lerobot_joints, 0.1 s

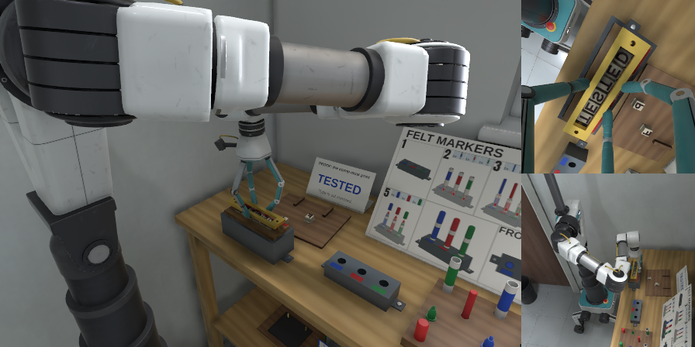R joints 81 33 -105 131 71 -82 100, 388 -30 101, -1 -1 -100, 100 1 -1, 46, tips 0 -35 200, 22 14 199, -25 13 199. Torso joints 401. Camera -90 -539 568, 62 63 -47, 70 -72 -5
{"j1.pos": 80.7, "j2.pos": 32.8, "j3.pos": -104.7, "j4.pos": 130.9, "j5.pos": 70.6, "j6.pos": -81.7, "j7.pos": 100.0, "grip.pos": 27, "thumb_x.pos": 0.0, "thumb_y.pos": -34.9, "thumb_z.pos": 199.6, "index_x.pos": 21.8, "index_y.pos": 13.7, "index_z.pos": 198.9, "middle_x.pos": -24.7, "middle_y.pos": 13.4, "middle_z.pos": 198.6, "t1.pos": 400.6}

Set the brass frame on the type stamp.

{"j1.pos": 80.5, "j2.pos": 32.3, "j3.pos": -104.9, "j4.pos": 130.1, "j5.pos": 70.7, "j6.pos": -81.8, "j7.pos": 99.8, "grip.pos": 18, "thumb_x.pos": 0.0, "thumb_y.pos": -25.8, "thumb_z.pos": 197.8, "index_x.pos": 18.3, "index_y.pos": 5.8, "index_z.pos": 197.1, "middle_x.pos": -24.9, "middle_y.pos": 9.4, "middle_z.pos": 198.3, "t1.pos": 400.6}
